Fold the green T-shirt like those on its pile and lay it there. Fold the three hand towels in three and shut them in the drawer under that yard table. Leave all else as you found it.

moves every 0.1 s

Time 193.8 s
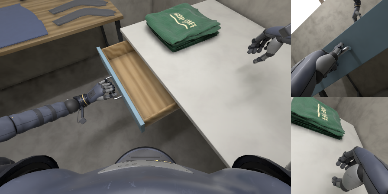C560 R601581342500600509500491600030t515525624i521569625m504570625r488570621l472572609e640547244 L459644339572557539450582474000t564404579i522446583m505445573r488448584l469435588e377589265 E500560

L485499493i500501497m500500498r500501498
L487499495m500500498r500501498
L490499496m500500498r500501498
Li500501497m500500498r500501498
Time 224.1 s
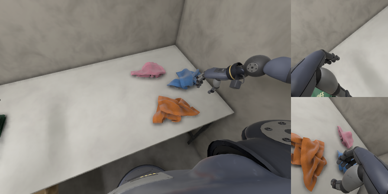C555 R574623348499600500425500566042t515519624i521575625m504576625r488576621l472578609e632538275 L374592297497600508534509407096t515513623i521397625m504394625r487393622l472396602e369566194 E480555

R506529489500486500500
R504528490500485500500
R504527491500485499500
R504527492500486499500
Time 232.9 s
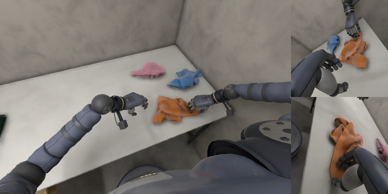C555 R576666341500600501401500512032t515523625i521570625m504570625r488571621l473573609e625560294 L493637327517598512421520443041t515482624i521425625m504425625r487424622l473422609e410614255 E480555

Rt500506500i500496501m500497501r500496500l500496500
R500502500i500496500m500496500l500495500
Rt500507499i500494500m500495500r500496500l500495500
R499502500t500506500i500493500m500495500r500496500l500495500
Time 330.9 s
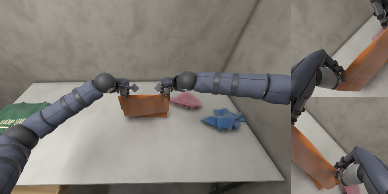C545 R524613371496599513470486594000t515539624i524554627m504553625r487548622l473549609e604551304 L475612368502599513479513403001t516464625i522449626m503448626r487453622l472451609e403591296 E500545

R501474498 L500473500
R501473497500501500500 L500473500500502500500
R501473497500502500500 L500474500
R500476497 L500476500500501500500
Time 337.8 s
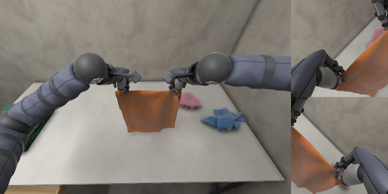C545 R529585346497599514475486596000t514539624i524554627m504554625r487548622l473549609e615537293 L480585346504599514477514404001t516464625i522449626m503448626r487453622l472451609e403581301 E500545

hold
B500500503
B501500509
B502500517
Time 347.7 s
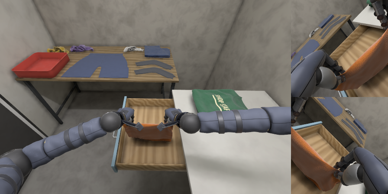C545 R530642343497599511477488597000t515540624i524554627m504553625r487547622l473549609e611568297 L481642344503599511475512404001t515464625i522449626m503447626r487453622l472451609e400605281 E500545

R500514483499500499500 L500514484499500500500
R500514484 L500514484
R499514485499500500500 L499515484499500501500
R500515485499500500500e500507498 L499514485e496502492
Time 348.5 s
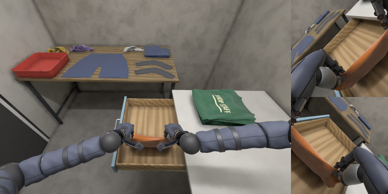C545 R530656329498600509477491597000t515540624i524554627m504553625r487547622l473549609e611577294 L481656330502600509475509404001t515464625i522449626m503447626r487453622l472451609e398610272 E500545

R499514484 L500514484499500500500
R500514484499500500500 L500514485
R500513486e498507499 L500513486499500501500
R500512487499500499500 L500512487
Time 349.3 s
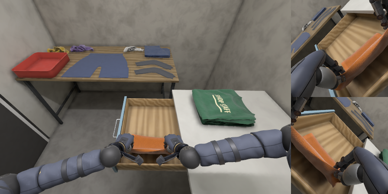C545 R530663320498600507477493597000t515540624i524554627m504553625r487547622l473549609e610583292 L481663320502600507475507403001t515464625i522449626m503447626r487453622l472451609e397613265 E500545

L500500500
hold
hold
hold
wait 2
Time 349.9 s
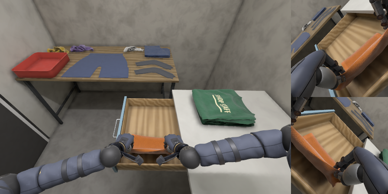C545 R530663320498600507477493597000t515540624i524554627m504553625r487547622l473549609e610583292 L481663320502600507475507403001t515464625i522449626m503447626r487453622l472451609e397613265 E500545

R500503501 L500503501499500500500
R500506502499500500500 L500506502498500500500
R501509503497500499500 L500509504498500501500
R501512505496500499500 L501512505497500501500
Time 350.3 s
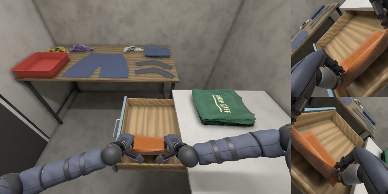C545 R530667321499600504477496597000t515540624i524554627m504553625r487547622l473549609e609584293 L481667321501600504475504403001t515464625i522449626m503447626r487453622l472451609e398614266 E500545

R501514507496500499500 L502514506495500501500
R502515507495500499500 L501515508495500502500e507499510
R501515509494500499500 L501515509495500502500
R501514510494500499500 L501515510494500501500
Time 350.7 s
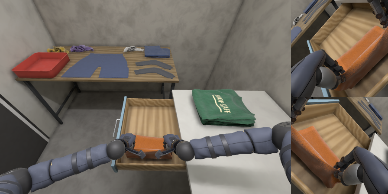C545 R530674324501600496477504597000t515540624i524554627m504553625r487547622l473549609e607585294 L481674325499600496475496403001t515464625i522449626m503447626r487453622l472451609e401614270 E500545

R501513511494500499500 L501514511494500501500
R501513512494500499500e490496510 L502513511494500502500
R502513513494500498500 L501513512494500502500
R501512513495499498500 L501513513494500501500
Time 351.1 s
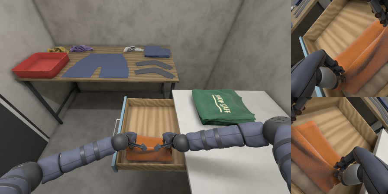C545 R531680329503599487477514596000t515540624i524554627m504553625r487547622l473549609e602584298 L482680329496599486475486404001t515464625i522449626m503447626r487453622l472451609e406615274 E500545

R501512513495500499500 L501512514495500501500
R502512514494500499500 L501511514495500502500
R502511514494500498500 L501511514495500502500
R501511514495500498500 L501511514495500501500
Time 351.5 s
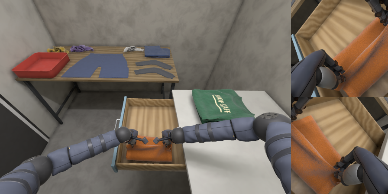C545 R531685335505597478477523595000t515540624i524554627m504553625r487547622l473549609e597584302 L482685335494597478475478406001t515464625i522449626m503447626r487453622l472451609e411615279 E500545

R501512514495500499500 L501512514494500501500
R501512514494500499500 L501511514494500502500
R501511514494500498500 L501511514495500502500
R501511514495500498500e482500509 L501511514495500502500
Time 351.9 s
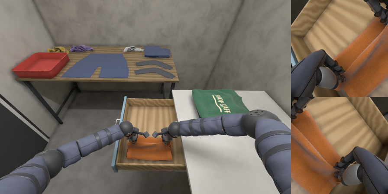C545 R531690341507595469478531592000t515540624i524554627m504553625r487547622l473549609e590584305 L483690341492595470476469408001t515464625i522449626m503447626r487453622l472451609e418614284 E500545

R501511514495500499500e482501508 L500511514495500501500
R501510515494500499500 L500511515495500501500
R501510515494500498500 L501510515495500502500
R502509515495500498500 L501509515495500502500
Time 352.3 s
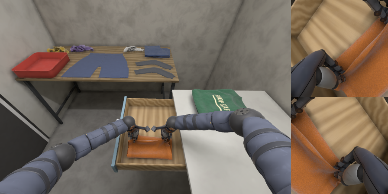C545 R532694347509592461479540589000t515540624i524554627m504553625r487547622l473549609e582586308 L483694348490592462477460411001t515464625i522449626m503447626r487453622l472451609e428613290 E500545

R502507515496500499500 L501507515495500502500
R501506513496500499500 L501506513496500501500
R501505510497500499500 L500504511497500501500
R500503507498500500500 L499503507498500501500
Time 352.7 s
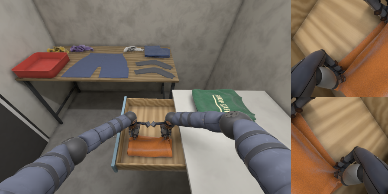C545 R532697352510589456480545587000t515540624i524554627m504553625r487547622l473549609e575590308 L483697353489589456477455414001t515464625i522449626m503447626r487453622l472451609e437611294 E500545

R500501503 L500501504
hold
hold
hold
hold
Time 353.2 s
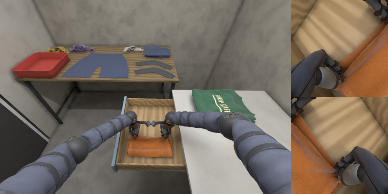C545 R532697353510589456479545587000t515540624i524554627m504553625r487547622l473549609e574591308 L483697353488589456477454414001t515464625i522449626m503447626r487453622l472451609e439610295 E500545

R501500501500499499500 L499500501
R501500502 L499500503
R501500503500499500500 L500500505
R501500503500498500500 L500500506
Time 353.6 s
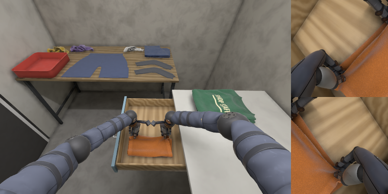C545 R532697354511589456478545587000t515540624i524554627m504553625r487547622l473549609e574591308 L483697355488589456477454414001t515464625i522449626m503447626r487453622l472451609e441610296 E500545

R501500504 L500499506500501500500
R501500504500499500500 L499499506
R501500502499499500500 L499500505
R501500501 L499500504
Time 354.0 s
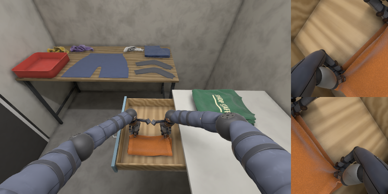C545 R533697355512589456477546586000t515540624i524554627m504553625r487547622l473549609e572591308 L484697357488589456477454414001t515464625i522449626m503447626r487453622l472451609e443608297 E500545

R501500501500499499500
hold
hold
R501500500500500500500
Rt504530486l499501500 Li497518492r500499500
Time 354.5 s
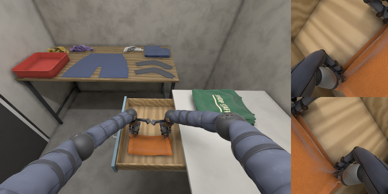C545 R532697356513589456476545586000t515540624i524554627m504553625r487547622l473549609e572591308 L484697358488589456477455414001t515464625i522449626m503447626r487453622l472451609e444608297 E500545

R502500499t502517492i497491496m500501498r499508501l497508502 L499499500501501500500t502479492i499507497m501501498r499491501l498493502
R502499499500500501500t500491500i498511500m500514500r499521501l497522502 L498498500t500505499i499486501m501486500r498476502l497480502
R502498499t500474501i498522500m500526501r499529500l499530501 L498499500500501501500t499522500i499473501m501475501r499469501l501468500
Rt500468501i498525498m500522500r500526499 L499499500t499528500i499473500m501478500r500478499
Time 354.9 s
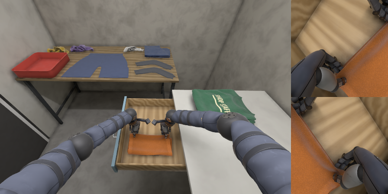C545 R533696355512589456476545586030t515526625i522569627m504572626r486571623l470574611e573591308 L483696358487589457476455414029t515475625i522431627m504429627r486427623l470426611e443608297 E500545

R500499500i498519498m500515500r501515499 L502498500t499522500i499484498m500487499r502490498l503485498
R499498501t500491499m500507499r501508499l502507498 L501498500t500509499i499491498m500492498r501493499l501494498
Rt500499500i500503500 L500498500t500501499i500496499m500495499
R499498500 L500498500t500499500
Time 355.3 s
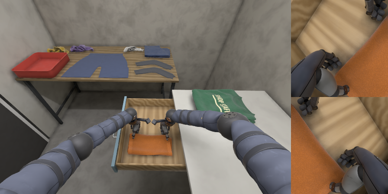C545 R533696355512589456476545586057t515511624i521583625m504582625r487582622l472584609e573591308 L483695358487589457476455414055t515489624i521418625m504418625r487418622l472416609e443608297 E500545

R500498500 L500498500
R501498500i500499500 L500498500
R500498500 L500498500
R500498500
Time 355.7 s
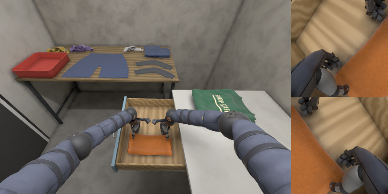C545 R533695355512589456476545586056t515511624i521582625m504582625r487582622l472584609e574590308 L483695358487589457476455414055t515488624i521418625m504418625r487417622l472416609e442608297 E500545

L499499500
R501499500 L499498500
R500498500 L500498500
R500498501e499496502 L500498501
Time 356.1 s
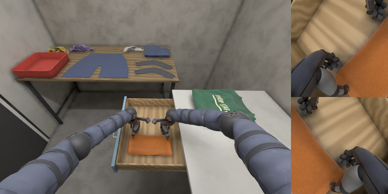C545 R533694356512589456476545586056t515511624i521582625m504582625r487582622l472584609e574590308 L483694358487589457476455414055t515488624i521418625m504418625r487417622l472416609e441608297 E500545

R500498500
L500498500
hold
hold
hold
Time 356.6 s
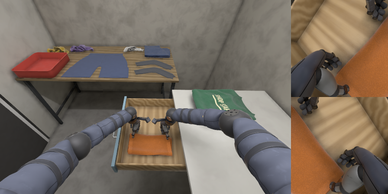C545 R533694356512589456476545586056t515511624i521582625m504582625r487582622l472584609e574588309 L483693358487589457476455414055t515488624i521418625m504418625r487417622l472416609e441608297 E500545

R500493500501500500500t500505500i500495500m500495500r500495500l500496500 L500494500t500495500i500505500m500505500r500505500l500507500
R499485500 L500486500501500499500e486496502
R498477500502500500500t500503500i500499500m500500501 L500477500502501499500t500495500i500505500r500505500
R497471499503500501500t501512499i500495500m500498500 L499471499503501499500t500496500i500504500m500504500r500504500
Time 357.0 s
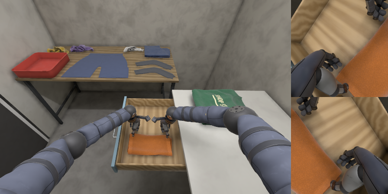C545 R533688356512590458476544587048t515515625i521578625m504578625r487578622l472581609e578584310 L483688358488590458475457414046t515484624i521422625m504422625r487422622l472422609e436606298 E500545

R499466499505501501500t500503500i500498500m500499500 L499466498504501498500t501494499i500504500m500501500
R500462497506502501500t500509498i500494499m500495499e522470502 L499463497505501498500t500498500i500502500m500502500
R499461495507502502500t499495500i500502500m500499500e521469501 L498462495507501497500t500493499i500504499m500502500
R499462493507502502500 L496462492508501497500t501485497i500508498m500505499
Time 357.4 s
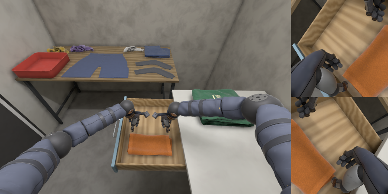C545 R532672355509594467477534591037t515523623i521574625m504576625r487578622l472581609e588571311 L482672357490594467472465410039t515479624i521426625m504425625r487425622l472422609e423604296 E500545

R500463491508502502500 L494463489508501497500t500501500i500499500m500501500
R500463491508503502500i500501500m500501500 L493463488507501497500
R500464490508503502500 L493464486508502497500
R501465489508503502500 L492464485508502497500e472490491
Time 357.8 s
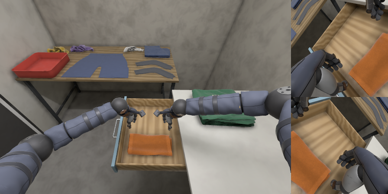C545 R532655351505598479480522596046t515517624i521577625m504577625r487578622l472581609e598562307 L480656352494598480469479407038t515479624i521426625m504426625r487425622l472422609e410602292 E500545

R502466489507503501500 L489466485507502497500
R504466490506504501500e515484491 L486467485507502498500
R508468489505504501500e517483489 L484468484506502498500
R512470489505504500500e519485487 L482469484506502497500
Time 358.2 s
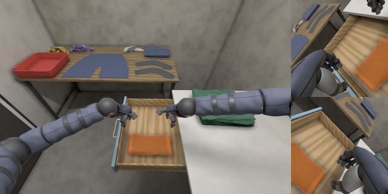C545 R534640347502599489485511598046t515517624i521577625m504577625r487578622l472581609e606555303 L474641346497600491466491406039t515480624i521426625m504426625r487425622l472422609e397597286 E500545

R516472489505504500500e519487484 L480472483506503497500
R518473489505504501500 L478473483505503498500
R520475489504504500500 L475475483505502498500
R522477489504504500500 L474476483506502497500
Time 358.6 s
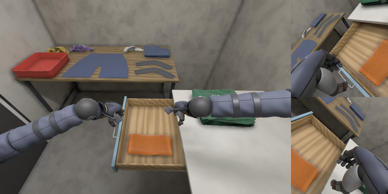C545 R542628342501600497492503600046t515517624i521577625m504577625r487578622l472581609e616550295 L464628339501600501462501407039t515480624i521426625m504426625r487425622l472422609e384590277 E500545

R523478489504503501500 L473478482505502497500
R524479489504503500500 L473480482505502498500
R523482490504503500500 L475482483505502498500
R521486490504503500500 L477485485504502498500
